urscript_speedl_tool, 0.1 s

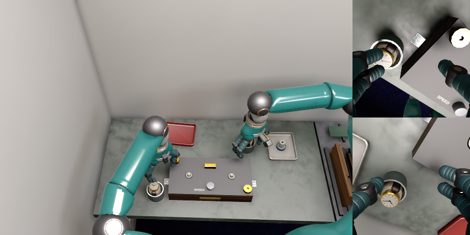R 205 1057 677, -1 100 0, -86 0 -51, 66, tips 0 -42 146, 12 41 147, -12 41 147. L -93 1059 597, 1 100 0, 83 0 56, 66, tips 0 42 145, 12 -41 147, -12 -41 147. Base. Camera 1963, -3 79 61, 100 4 0

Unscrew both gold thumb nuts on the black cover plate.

speedl(in_tool([0.140, 0.058, 0.012, 0.00, 0.00, 1.80]), a=5) # right
rq_move(121) # right
set_thumb([0.000, 0.000, 0.000]) # right
set_index([0.000, 0.000, 0.000]) # right
set_middle([0.000, 0.000, 0.000]) # right
speedl(in_tool([0.054, 0.083, 0.012, 0.00, 0.02, 1.77]), a=5) # left
rq_move(120) # left
set_thumb([0.000, 0.000, 0.000]) # left
set_index([0.000, 0.000, 0.000]) # left
set_middle([0.000, 0.000, 0.000]) # left
set_base([0.000, 0.000, 0.00])
